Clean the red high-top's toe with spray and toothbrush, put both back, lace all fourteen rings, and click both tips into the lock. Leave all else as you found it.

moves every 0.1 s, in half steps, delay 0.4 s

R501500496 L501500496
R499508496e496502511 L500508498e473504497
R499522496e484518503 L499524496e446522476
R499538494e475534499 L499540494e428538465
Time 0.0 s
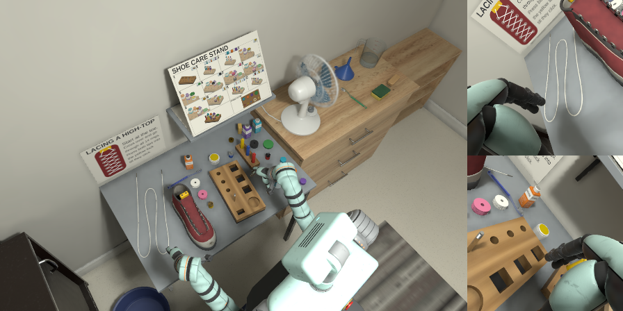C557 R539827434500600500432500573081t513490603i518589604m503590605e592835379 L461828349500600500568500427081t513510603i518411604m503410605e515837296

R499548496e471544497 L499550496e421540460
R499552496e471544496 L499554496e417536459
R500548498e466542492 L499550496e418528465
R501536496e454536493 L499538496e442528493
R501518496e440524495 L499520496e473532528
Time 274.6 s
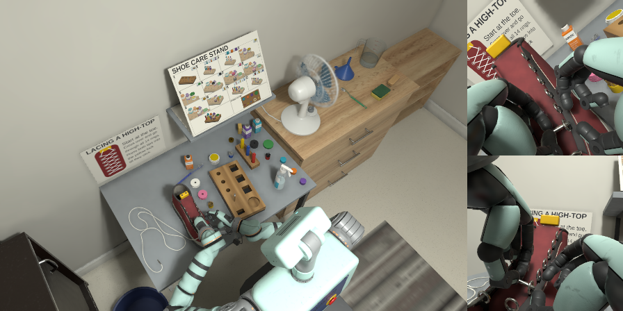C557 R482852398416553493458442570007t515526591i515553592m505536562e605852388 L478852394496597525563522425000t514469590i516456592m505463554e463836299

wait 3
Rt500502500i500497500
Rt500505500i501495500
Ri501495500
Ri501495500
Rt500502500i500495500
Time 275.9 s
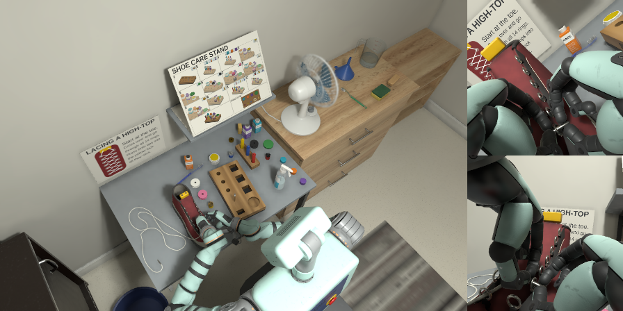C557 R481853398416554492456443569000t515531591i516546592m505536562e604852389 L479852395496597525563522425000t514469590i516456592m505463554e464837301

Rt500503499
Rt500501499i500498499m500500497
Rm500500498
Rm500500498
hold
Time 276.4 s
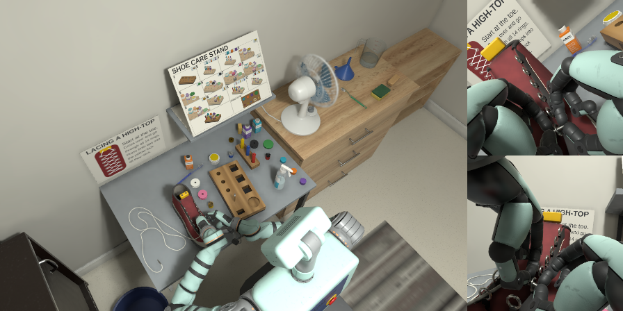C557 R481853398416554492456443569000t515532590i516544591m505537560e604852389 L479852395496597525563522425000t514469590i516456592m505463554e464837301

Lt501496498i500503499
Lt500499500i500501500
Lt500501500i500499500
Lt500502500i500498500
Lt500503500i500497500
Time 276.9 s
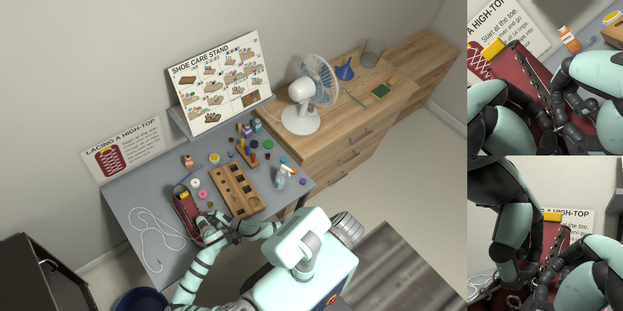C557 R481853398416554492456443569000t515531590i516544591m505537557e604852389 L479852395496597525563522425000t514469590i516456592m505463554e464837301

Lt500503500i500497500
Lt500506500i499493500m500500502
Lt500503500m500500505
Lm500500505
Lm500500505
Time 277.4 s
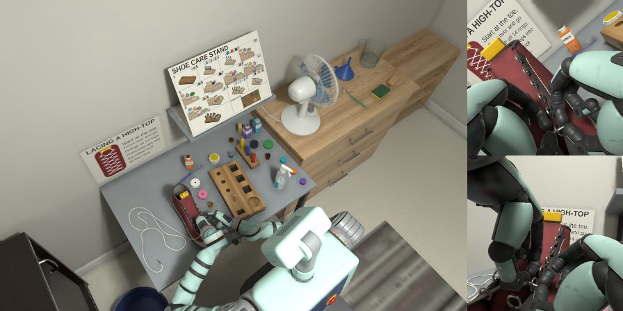C557 R481853398416554492456443569000t515531590i516544591m505537557e604852389 L479852395496597525563522425000t514471591i516454592m505463554e464837301

R504502499 L503500495
R509502502506506491500 L503496493m500500503
R513502506511510484500 L502490489
R511502504509508486500 L499484486
R509502504506504491500 L497482482
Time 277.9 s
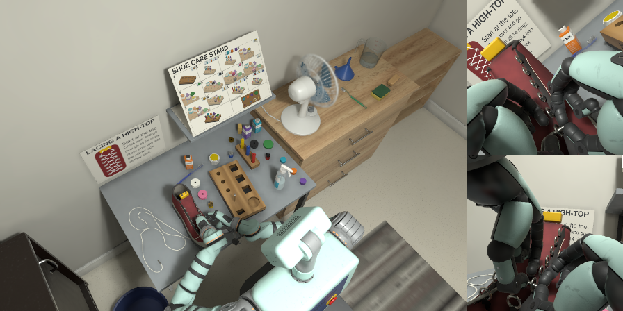C557 R481853398416554492456443569000t515531590i516544591m505537557e604852389 L479852395496597525563522425006t514474591i515448592m505464560e464837301

R509502502505504493500 L496482480e482482501
R509502502505504495500 L497484482
L500490488
R504502499502500498500
L504500499
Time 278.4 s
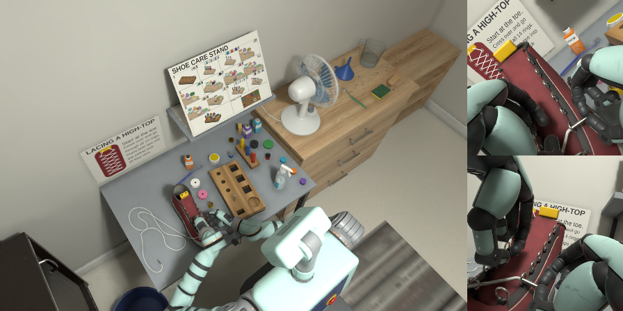C557 R484854400422563501454443568000t515531590i516544591m505537557e604851391 L478848392496597525563522425007t514475591i515447592m505464562e463836299

hold
hold
L504500497
hold
L502500498
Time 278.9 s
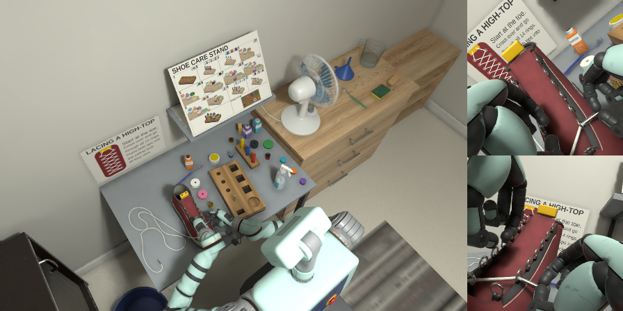C557 R485854401424565503454443568000t515531590i516544591m505537557e604851391 L477846390496597525563522425007t514475591i515447592m505464562e462835298

hold
L504500497
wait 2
R504496511
R509492523
R514494520
R516498511
R517500503505504493500e490490520
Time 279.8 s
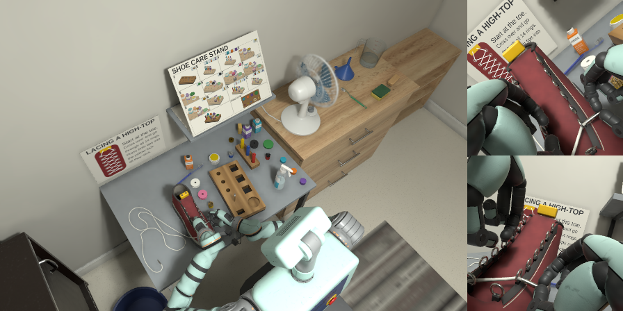C557 R485854401424565503454443568000t515531590i516544591m505537557e604851391 L477846390496597525563522425007t514475591i515447592m505464562e462835298

R516500497511508486500e481492516 L504502499502500500500
R509496494513510485500e473496507 L506498501511506492500
R505492493513512485500e465498501 L511494502519512482500
R502490491513512485500e463498499 L511494504524514479500
R503492493514512487500 L511494506524514479500
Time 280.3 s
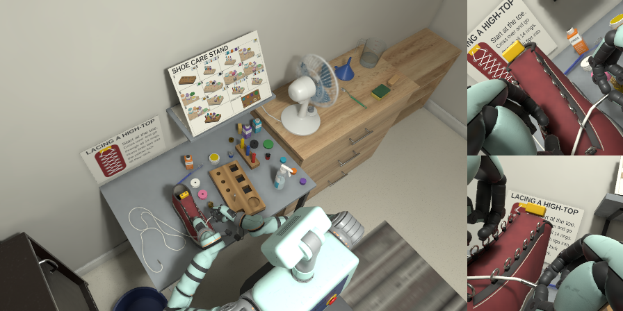C557 R488852406426567506453442567000t515531590i516544591m505537557e607850395 L477846390496597525563522425007t514475591i515447592m505464562e462835298

R503492493514512487500 L511494506524516479500
R503492493515512485500 L511496506524516479500
R503490493517514482500 L515502513524516479500
R503488493519518480500 L516510521524514479500
R503488493521518480500 L517514523524514479500
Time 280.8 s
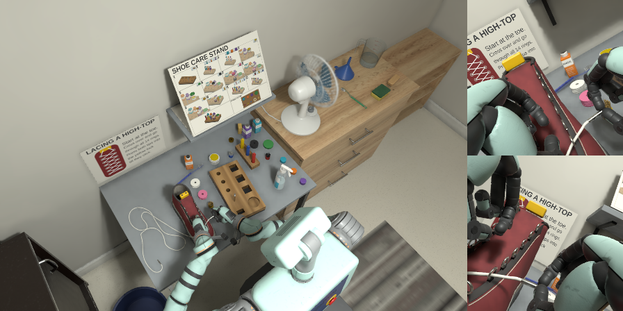C557 R490850405438575523453440565000t515531590i516544591m505537557e602851392 L480844393516589542558526423007t514475591i515447592m505464562e459834290

R503488493521516482500e452492493 L516514521522514479500
R503492495514510487500 L512510512516508487500
R504498497503504495500 L507504503
R504502499
hold
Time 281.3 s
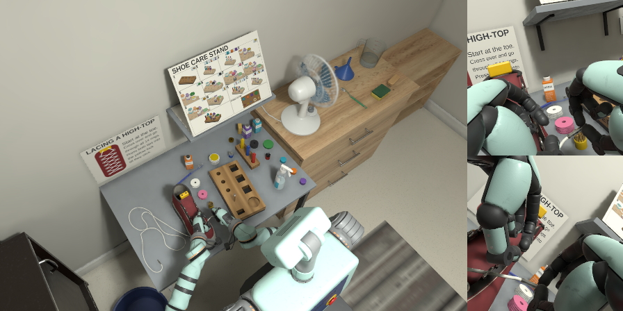C557 R490847405456578545451438561000t515531590i516544591m505537557e593853384 L484845398539572557553533422007t514475591i515447592m505464563e460835283

hold
R502502498
L506502499
L506504499
hold
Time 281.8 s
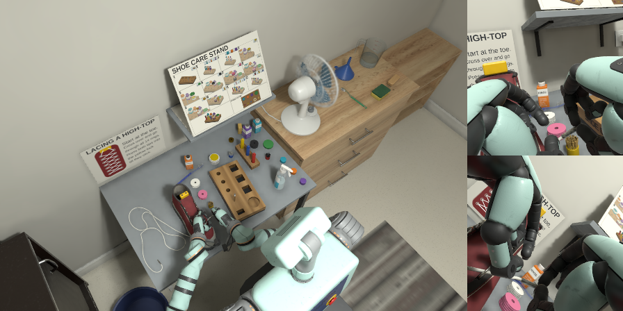C557 R491846405461578549451438561000t515531590i516544591m505537557e590852383 L484845400543568560553535423007t514475591i515447592m505464563e462837282

hold
hold
L511504506498504502500
L517508513499508504500
R502502500 L517510513
L514512509
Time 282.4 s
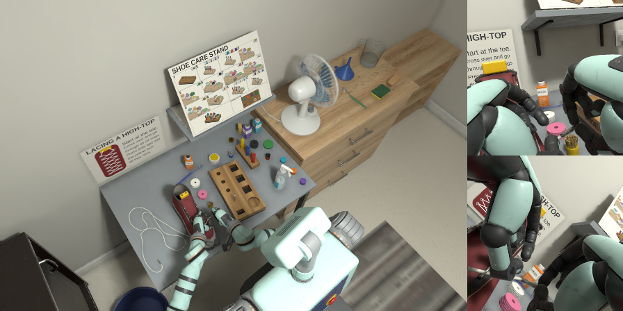C557 R491846405461578549451438561000t515531590i516544591m505537557e590852383 L484846400543568560553535423007t514475591i515447592m505464563e462837282

hold
L506502499
R504502497
hold
Lt500497500i500504500
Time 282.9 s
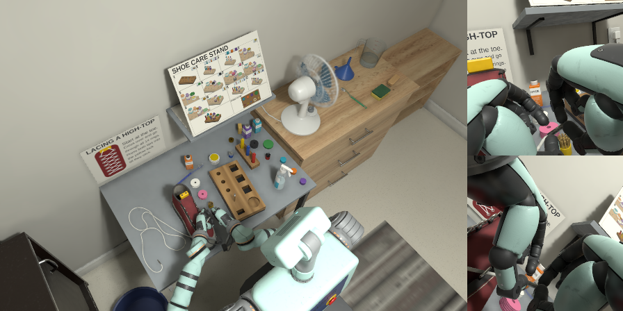C557 R490846405461578549451438561000t515531590i516544591m505537557e590852383 L487848403544569558550535421007t514475591i515447592m505464563e462837285

Lt500495500i500506500
hold
Lt500497500i501506499
Lt500498500i501506499
Lt501497500
Lt500497500
Lt500499499
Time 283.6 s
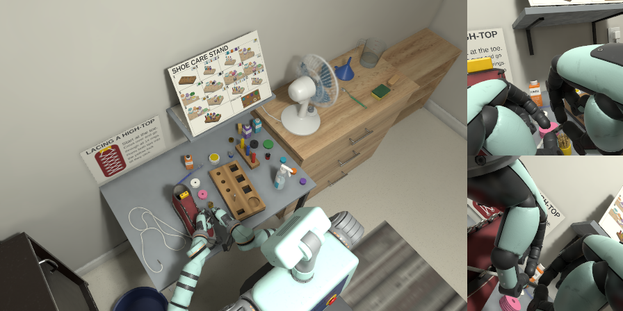C557 R491846405461578549451438561000t515531590i516544591m505537557e590852383 L487848403544569558550535421000t514471591i515452592m505464562e462837286

Lt501496497i501505497m500500498
Lt501496497m500500497
hold
Lm500500497
Lm500500497
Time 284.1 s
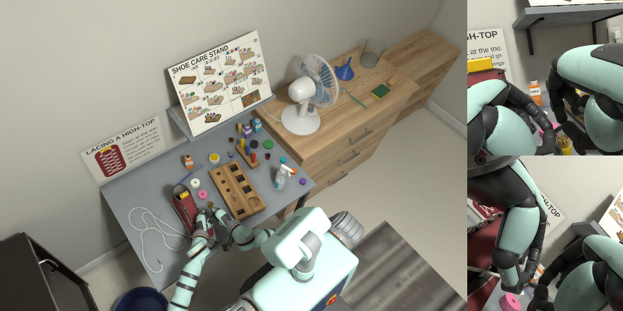C557 R491846405461578549451438561000t515531590i516544591m505537557e590852383 L487848403544569558550535421000t514468591i516457592m505464563e462837285

hold
Lm500500497
hold
Lt500498499i500502499m500500498
Li500501499
L501498494t500500499i500499500m500500501
L496494489t500503500i499493500m500501503
L493494487t500506501i499490501m500500506
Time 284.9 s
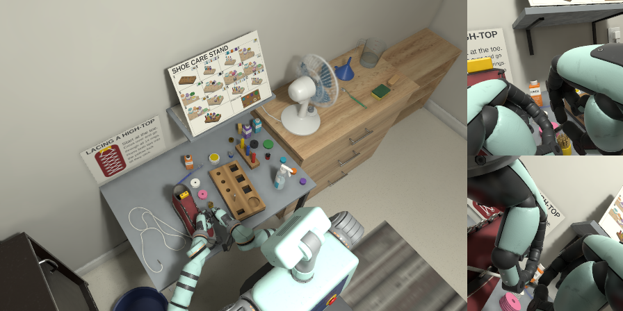C557 R491846405461578549451438561000t515531590i516544591m505537557e590852383 L487848403544569558550535421000t515467590i517459591m506463556e462837285

L494494489t500506501i499490501
L498496492
L503500495m500500502
hold
hold
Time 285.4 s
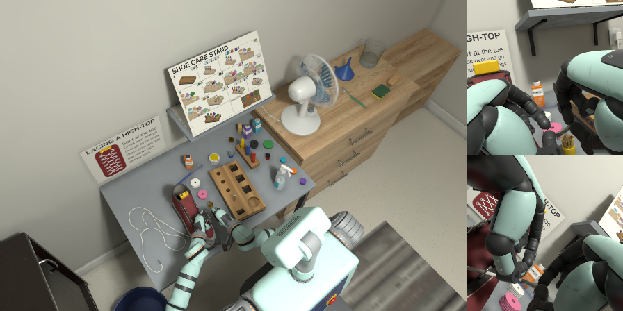C557 R491846405461578549451438561000t515531590i516544591m505537557e590852383 L485847401544569558550535421001t515471590i515451591m506464559e461836284

L507506503505508493500
L509510506511516484500
L507510507513518481500
L509508506513516481500
L511510506509512486500
L516512507506508491500
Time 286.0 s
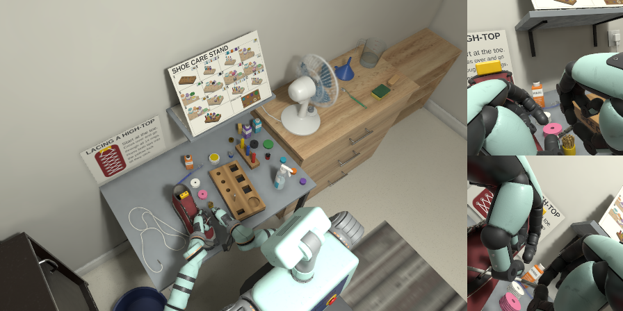C557 R491846405461578549451438561000t515531590i516544591m505537557e590852383 L485847401547567558549535420006t515474590i515447592m506464562e459835283

hold
L510502500
L508502498500502500500
hold
hold
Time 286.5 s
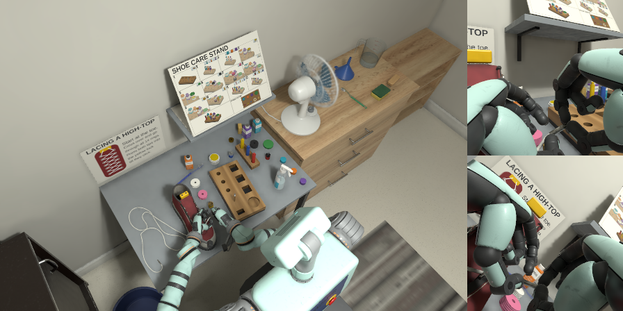C557 R490846405461578549451438561000t515531590i516544591m505537557e590852383 L487849403563553557544537418006t515474590i515447592m506464562e455830285

hold
hold
L508500498
L510500498
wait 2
Lt500496500i500503500
Lt500494500i500505500
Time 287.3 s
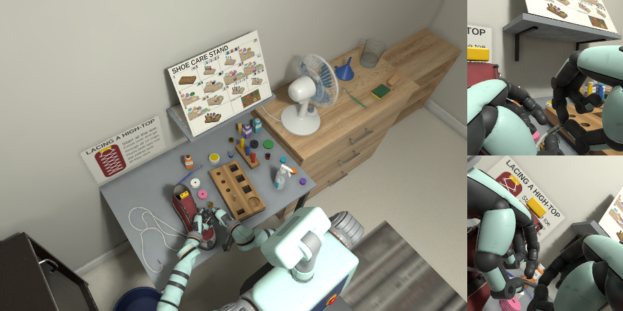C557 R491846405461578549451438561000t515531590i516544591m505537557e590852383 L487849404563553557543537418006t515474590i515447592m506464562e455829286

Li500505500
Li500505500
Lt500498500i501505500
Lt500503500i501505500
Lt500501499i500502499
Lt500498498i500502498m500500499
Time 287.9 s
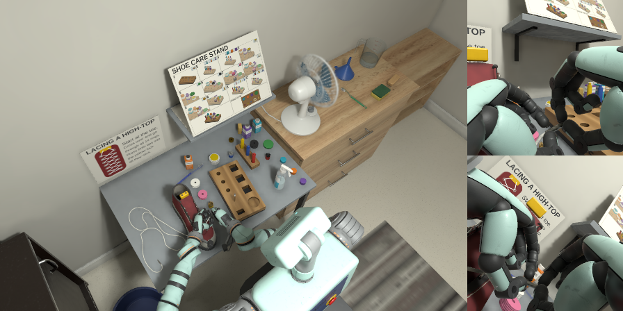C557 R491846405461578549451438561000t515531590i516544591m505537557e590852383 L488849404563553557543537418000t515470591i515451592m506464562e455830286

Li500502499m500500497
Lt500497499i500502499
Lm500500497
hold
hold
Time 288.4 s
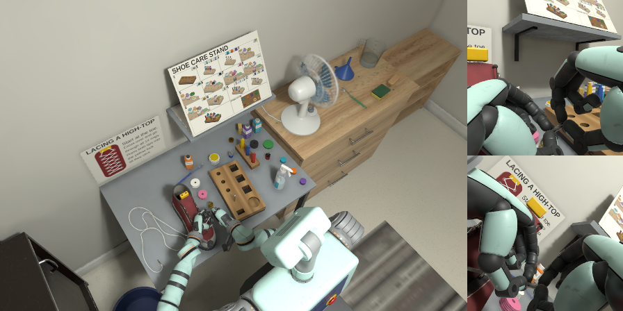C557 R491846405461578549451438561000t515531590i516544591m505537557e590852383 L488849404563553557543537418000t515470590i516456591m506464562e455830286

Rt500501500 Lm500500499
Rt500501500i500499500
Rt500499500i500501500
Rt500498500i500502500 Lm500500499
Rt500497500i500503500
